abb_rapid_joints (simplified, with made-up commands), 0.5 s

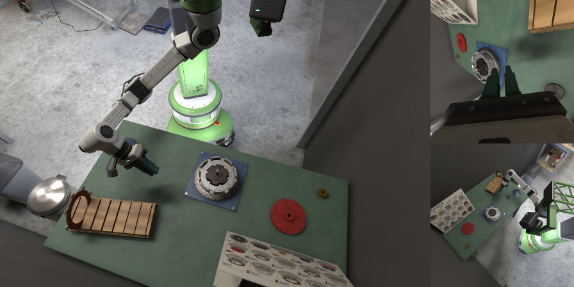R joints 90 51 -60 82 -94 99 -1, 733 -291 164, 36 55 -76, -13 -77 -62, 16. Torso joints 455. Base. Camera 1136 -158 970, -49 13 -86, 24 97 1
MoveAbsJ [89.5,51.1,-59.7,82.4,-94.2,98.5,-0.6], v10, fine, tool0;
g_MoveTo 15.5;
Set_torso [454.9];
Set_base [0.0,0.0,0.0];

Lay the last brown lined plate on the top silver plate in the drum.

MoveAbsJ [93.7,59.9,-58.3,76.9,-105.0,89.6,-11.0], v300, fine, tool0;
